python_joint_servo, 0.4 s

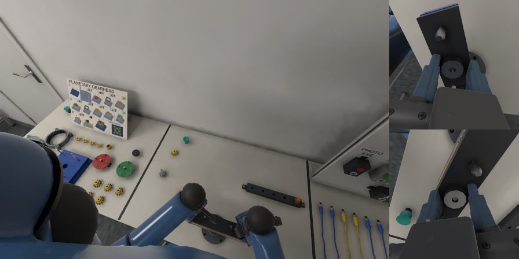R joints -28 -23 129 0 -106 -100, 265 -117 133, 1 0 -100, 79 62 0, 39. L joints -35 -19 127 0 -108 100, 267 83 134, 0 0 -100, 90 -43 0, 39. Torso joints 838. Base. Camera 102 24 908, 59 20 -78, 32 -95 0
right.servo_j([-0.495, -0.398, 2.252, -0.005, -1.850, -1.742])
right.gripper.move(0.039)
left.servo_j([-0.613, -0.336, 2.211, 0.005, -1.877, 1.744])
left.gripper.move(0.039)
torso.move(0.838)
base.move(0.000, 0.000, 0.000)

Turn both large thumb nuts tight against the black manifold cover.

right.servo_j([-0.495, -0.400, 2.252, -0.005, -1.844, -2.584])
right.gripper.move(0.017)
left.servo_j([-0.615, -0.332, 2.209, 0.002, -1.883, 2.587])
left.gripper.move(0.017)
